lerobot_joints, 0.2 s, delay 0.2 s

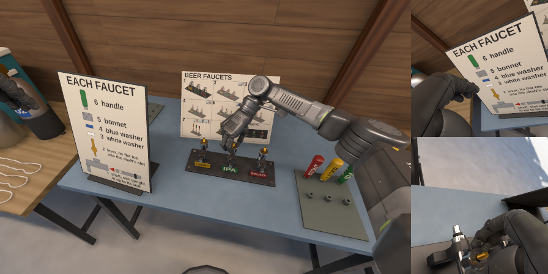R joints 73 38 -74 70 113 -88 -88, 482 -186 129, 0 0 -100, -45 89 1, 27, tips 15 26 124, 24 68 126, 6 68 126, -10 40 63, -22 40 57. L joints 88 61 -36 127 86 -115 57, 343 270 423, 0 0 -100, -100 0 0, 96, tips 15 12 123, 21 -106 124, 4 -106 125, -13 -107 122, -28 -104 102. Torso joints 385. Base. Head -9 45. Camera 73 -13 619, 69 -11 -71, -16 -99 0
{"right_j1.pos": 72.6, "right_j2.pos": 37.8, "right_j3.pos": -74.2, "right_j4.pos": 69.8, "right_j5.pos": 112.7, "right_j6.pos": -87.9, "right_j7.pos": -87.5, "right_grip.pos": 28, "right_thumb_x.pos": 15.2, "right_thumb_y.pos": 25.9, "right_thumb_z.pos": 124.2, "right_index_x.pos": 23.8, "right_index_y.pos": 68.0, "right_index_z.pos": 125.6, "right_middle_x.pos": 6.1, "right_middle_y.pos": 68.4, "right_middle_z.pos": 125.6, "right_ring_x.pos": -9.6, "right_ring_y.pos": 40.4, "right_ring_z.pos": 62.7, "right_little_x.pos": -21.6, "right_little_y.pos": 40.1, "right_little_z.pos": 56.6, "left_j1.pos": 88.0, "left_j2.pos": 61.0, "left_j3.pos": -36.2, "left_j4.pos": 127.4, "left_j5.pos": 86.3, "left_j6.pos": -115.1, "left_j7.pos": 57.1, "left_grip.pos": 100, "left_thumb_x.pos": 15.1, "left_thumb_y.pos": 12.0, "left_thumb_z.pos": 123.1, "left_index_x.pos": 21.1, "left_index_y.pos": -105.7, "left_index_z.pos": 124.2, "left_middle_x.pos": 4.0, "left_middle_y.pos": -106.2, "left_middle_z.pos": 125.3, "left_ring_x.pos": -12.5, "left_ring_y.pos": -106.9, "left_ring_z.pos": 121.5, "left_little_x.pos": -28.1, "left_little_y.pos": -104.4, "left_little_z.pos": 102.2, "t1.pos": 385.2, "forward.pos": 0.0, "left.pos": 0.0, "turn_left.pos": 0.0, "pan.pos": -9.4, "tilt.pos": 45.5}

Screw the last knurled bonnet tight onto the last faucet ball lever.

{"right_j1.pos": 70.1, "right_j2.pos": 46.8, "right_j3.pos": -73.8, "right_j4.pos": 83.9, "right_j5.pos": 108.1, "right_j6.pos": -70.0, "right_j7.pos": -61.7, "right_grip.pos": 6, "right_thumb_x.pos": 17.7, "right_thumb_y.pos": 50.9, "right_thumb_z.pos": 116.0, "right_index_x.pos": 22.3, "right_index_y.pos": 54.6, "right_index_z.pos": 122.1, "right_middle_x.pos": 6.2, "right_middle_y.pos": 55.5, "right_middle_z.pos": 120.8, "right_ring_x.pos": -9.6, "right_ring_y.pos": 40.4, "right_ring_z.pos": 61.7, "right_little_x.pos": -20.6, "right_little_y.pos": 39.6, "right_little_z.pos": 55.5, "left_j1.pos": 88.2, "left_j2.pos": 61.1, "left_j3.pos": -36.0, "left_j4.pos": 127.5, "left_j5.pos": 86.6, "left_j6.pos": -115.2, "left_j7.pos": 57.2, "left_grip.pos": 100, "left_thumb_x.pos": 15.1, "left_thumb_y.pos": 12.0, "left_thumb_z.pos": 123.1, "left_index_x.pos": 21.1, "left_index_y.pos": -105.7, "left_index_z.pos": 124.2, "left_middle_x.pos": 4.0, "left_middle_y.pos": -106.2, "left_middle_z.pos": 125.3, "left_ring_x.pos": -12.5, "left_ring_y.pos": -106.9, "left_ring_z.pos": 121.5, "left_little_x.pos": -28.1, "left_little_y.pos": -104.4, "left_little_z.pos": 102.2, "t1.pos": 384.7, "forward.pos": 0.0, "left.pos": 0.0, "turn_left.pos": 0.0, "pan.pos": -9.4, "tilt.pos": 45.5}
